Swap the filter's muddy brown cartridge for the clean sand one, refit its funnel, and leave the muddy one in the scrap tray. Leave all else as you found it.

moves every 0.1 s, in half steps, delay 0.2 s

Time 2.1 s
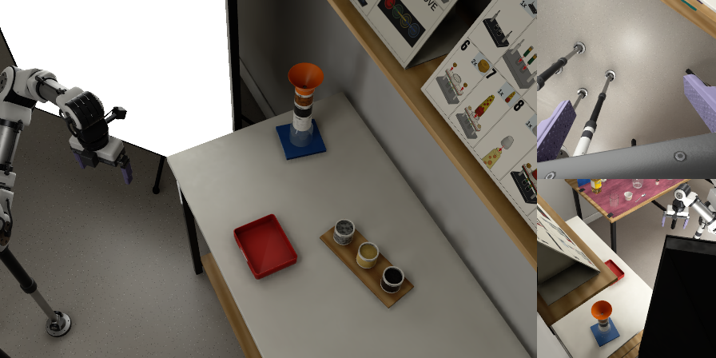C556 R411826475501600501593500463110e353811529

hold
B505500500
B516502500
B532503500
B545505500
B554505500
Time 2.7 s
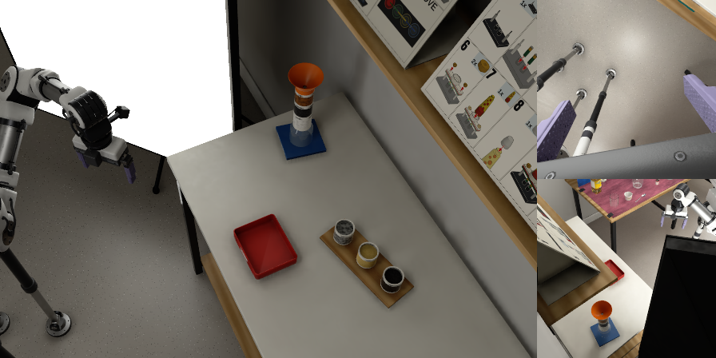C556 R417826476501600501593499463110e360811530

B556506500
B552505500
B542504500
B529503500
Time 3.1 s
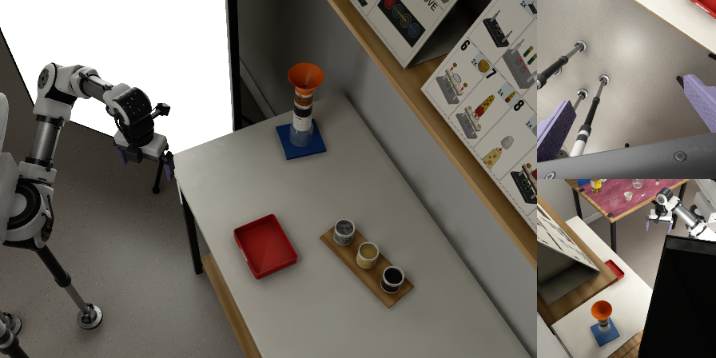C556 R441826479500600501593500463110e383811533

B514502500
hold
hold
hold
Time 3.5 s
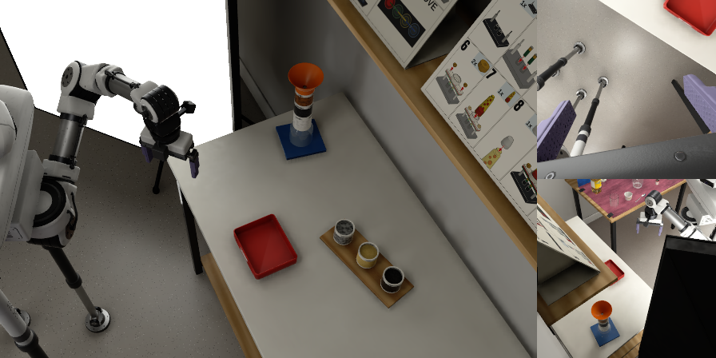C556 R449826480500600501593500463110e391811534

hold
hold
hold
R508500510
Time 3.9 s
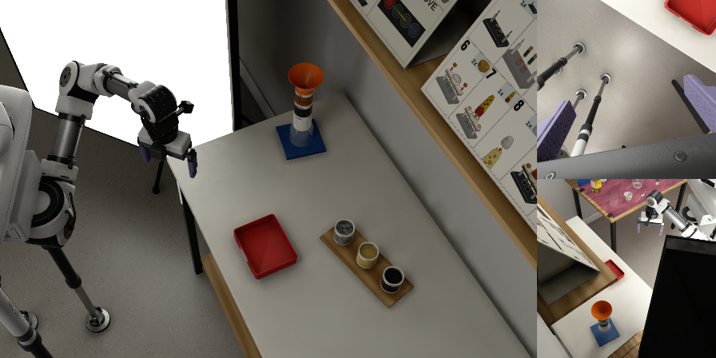C556 R448826480501600501593500463110e391811534

R522502525502502498500e498498500
R542504545507506495500e498496498
R559502563510510492500e504500499
R571504575513512488500e514508501
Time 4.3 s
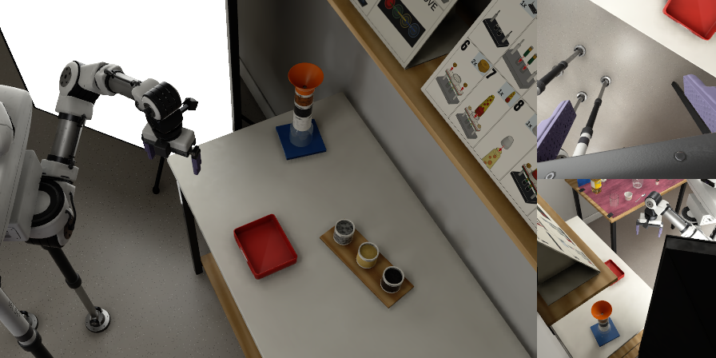C556 R453826485502600503592499461110e391811534

R578506581515514487500e514508501
R579506583517516485500e509500498
R579504585520518484500e509500498
R579502585522518482500e512508500
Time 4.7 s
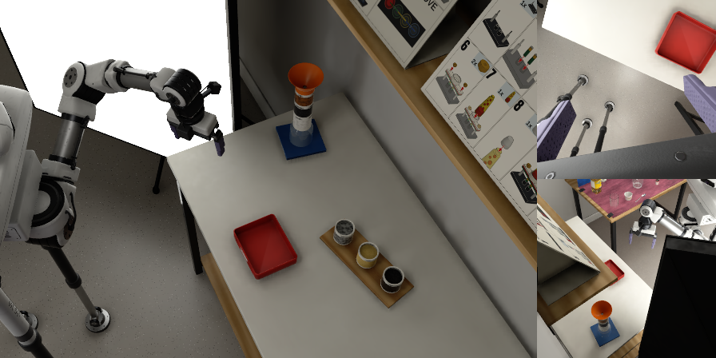C556 R469827502511599512587496451110e393812534

R581504585522518482500e516514503
R581504584522520482500e516516503
R581504584522520482500e514514503
R581504584522520480500
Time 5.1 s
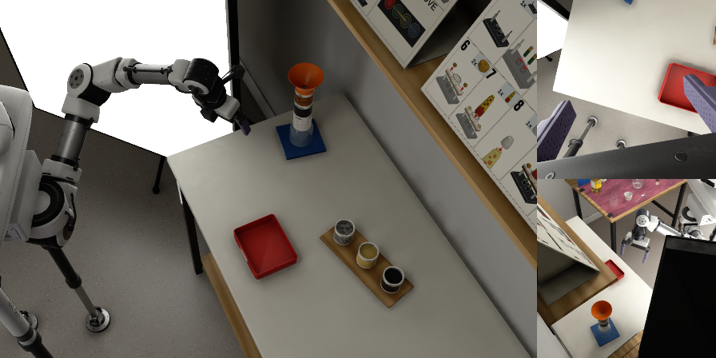C556 R486828520525594524579494439110e397815534

R581506584522520480500
R582508582522518482500
R582506582520518484500e522520500
R580508581520518484500e527518499
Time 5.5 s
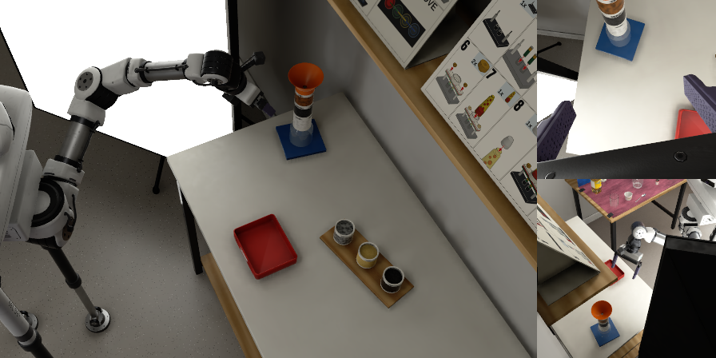C556 R504829538541585533569496427110e401819535

R578510579517516485500e529524498
R575514574515512487500e536526495
R569516565513510488500e536524493
R550514545510508492500
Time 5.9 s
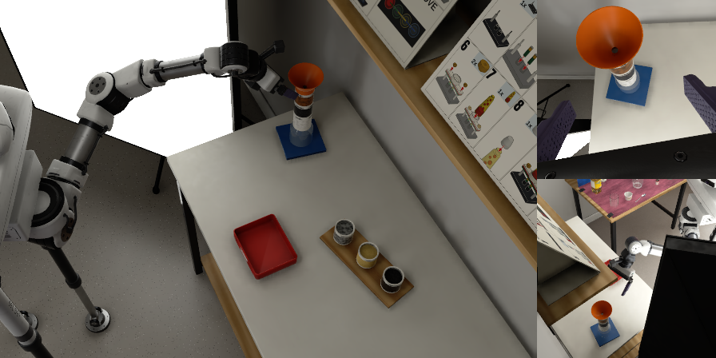C556 R520831555553576538560499420110e408824534

R531512527
R516506513503502496500
hold
hold
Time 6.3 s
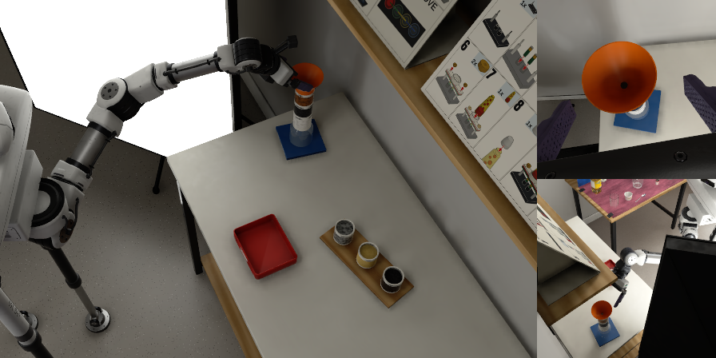C556 R528833562557573539556500417110e412827533

R500500498
hold
hold
R504506509
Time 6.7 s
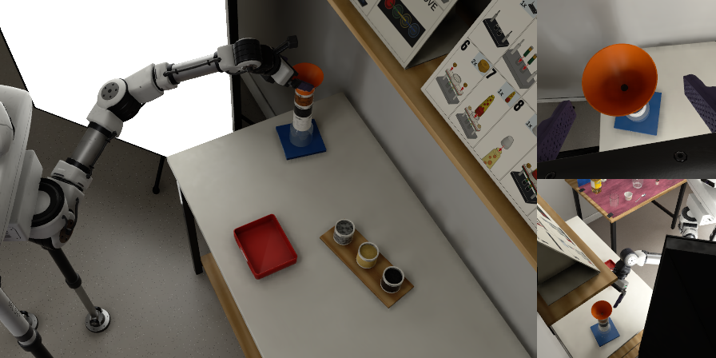C556 R528833562557572539556500417110e412827533

R511516518
R523534527
R532548535
R536550534
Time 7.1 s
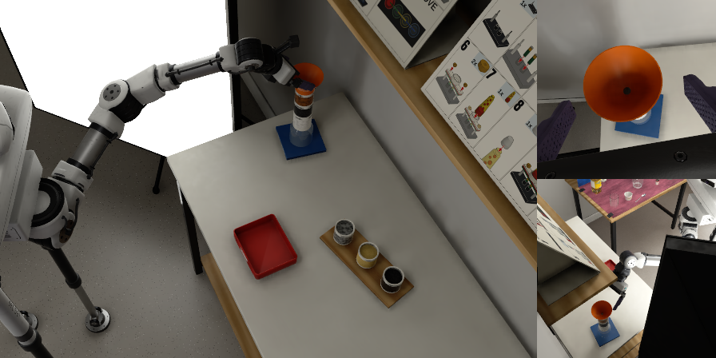C556 R530837566557572539556500417110e414829532

R536544525
R527534518
R516522511
hold
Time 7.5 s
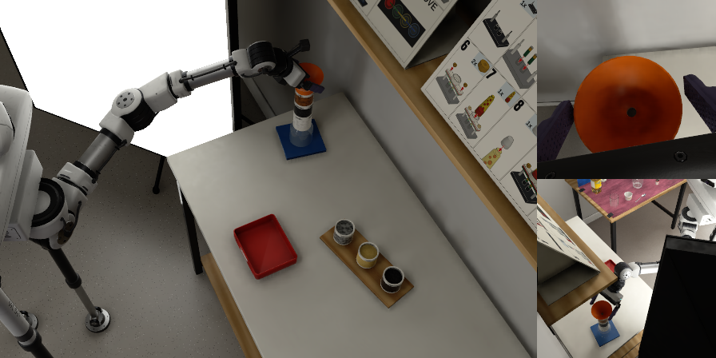C556 R538846572557572539556500417110e422834529

R502502500
R500500500500500500482
hold
hold
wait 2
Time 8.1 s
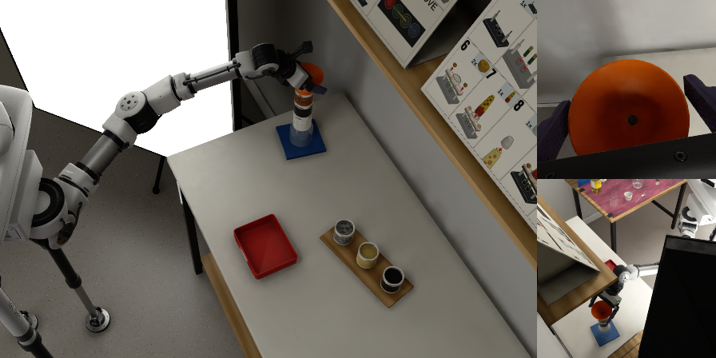C556 R539848572557572539556500417110e422835529

hold
hold
hold
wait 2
R500500500500500500492
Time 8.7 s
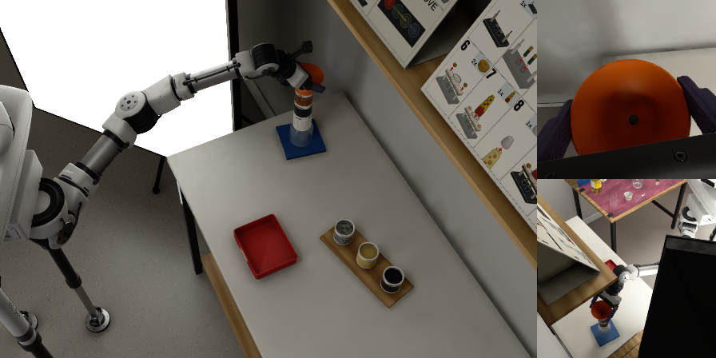C556 R539848572557572539556500417098e422835529

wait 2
R500486500500500500490
R498470500
R491454496
R479448494e485468501
R454462487e452476525
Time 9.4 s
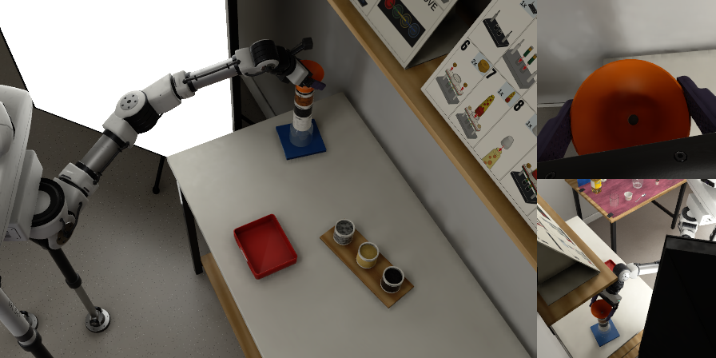C556 R538842572557572539556500417098e423832528

R431488478e422496546
R423526477e406518553
R425560477
R437584479498498502500
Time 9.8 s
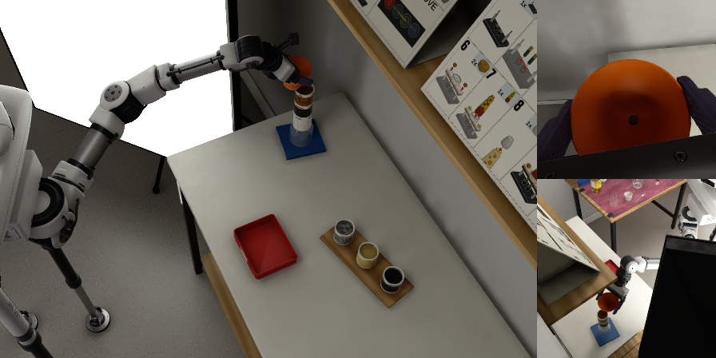C556 R525839568557572539556500417098e408831536

R447594481
R454600485e444548524
R462602488e449548518
R469602490e456550514
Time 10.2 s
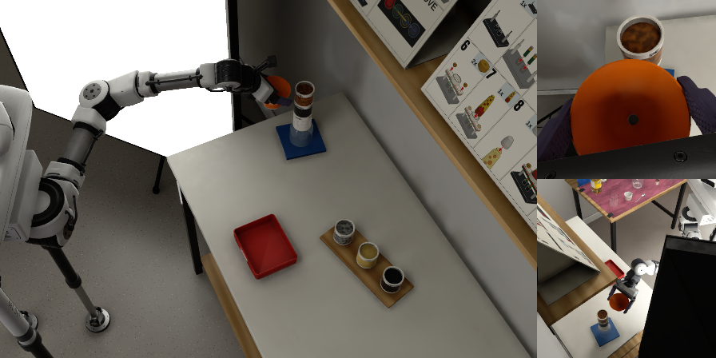C556 R513859564557572540557500418098e393841543

R476604489
R481608492
R487606493500498500500
R491604496
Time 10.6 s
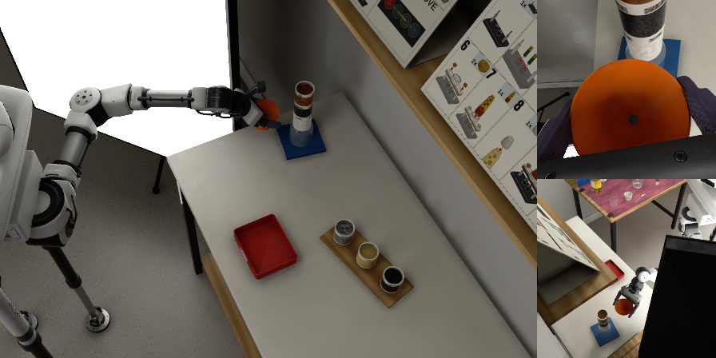C556 R507881562557572539557500418098e385853545

R495598497
R496582499
R498560500
R500536500
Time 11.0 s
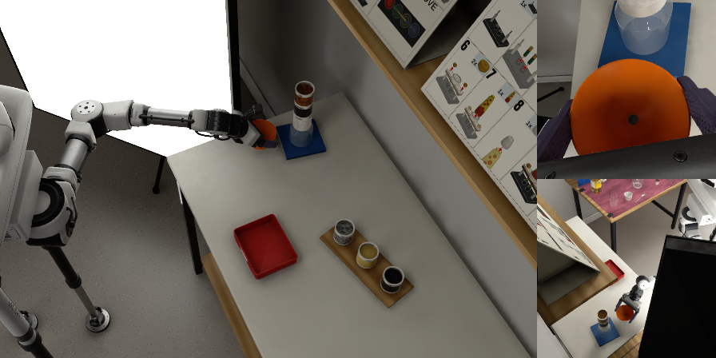C556 R506902562556572540558500419098e383864545

R500522500
hold
hold
hold
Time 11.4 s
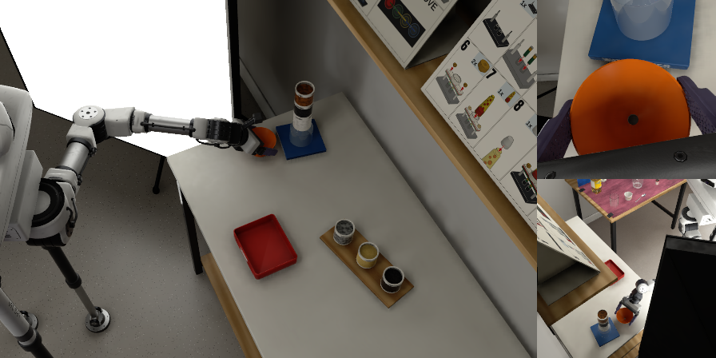C556 R506908562556572540558500419098e383868544

R500504500
R500506500
hold
hold
R500508500500500500512
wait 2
R500508500500500502500
hold
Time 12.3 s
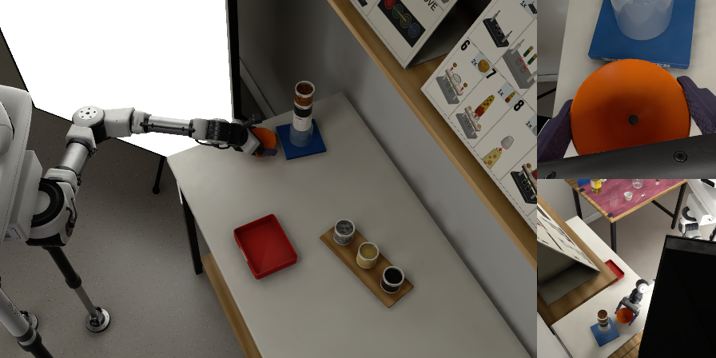C556 R506908562557572540558500419098e383868544

hold
hold
hold
hold
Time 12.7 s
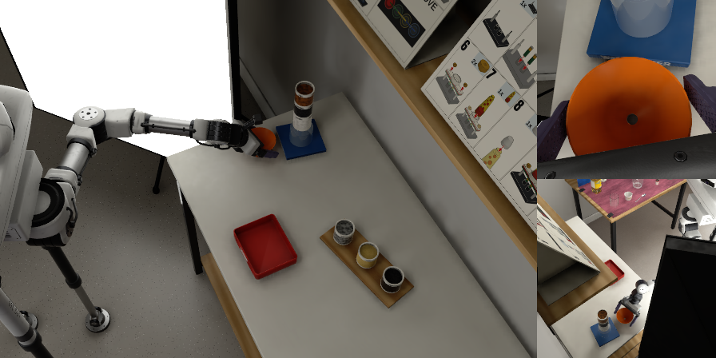C556 R506909562556572540558500419110e383868544

R493490496e493488503
R484478489
R471462480
R465444473500500500466
R471424474
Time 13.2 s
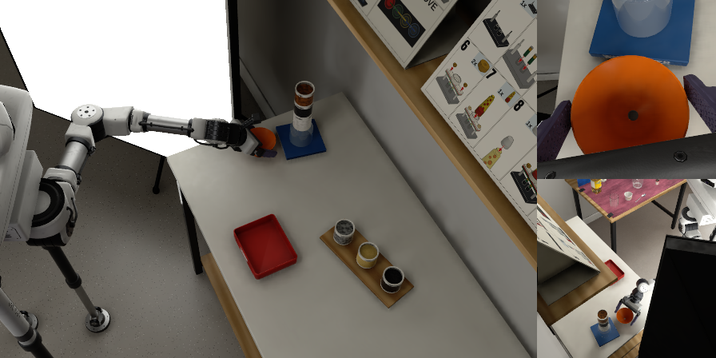C556 R503906560556572540558500419110e380865545

R486412479
R504404489498502502500
R519402496
R529404500
